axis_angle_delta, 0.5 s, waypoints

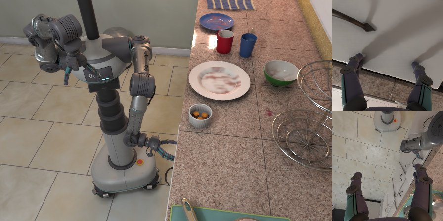R 325 -24 449, 0 0 -100, 0 100 0, 83, tips 0 -50 96, 8 49 97, -8 49 97. L 396 247 96, 39 89 -23, -91 34 -23, 82, tips 0 47 96, 8 -45 97, -8 -47 97. Camera 990 117 970, -68 12 -73, 19 98 -2

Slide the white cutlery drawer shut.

right position: 0.0 0.0 0.0
left position: 1.5 3.6 0.0; rotation: 0.84 -0.53 0.10 3.0; gripper: 8.0; thumb: 0.0 -0.1 0.1; index: 0.0 -0.1 0.0; middle: 0.0 0.1 0.0
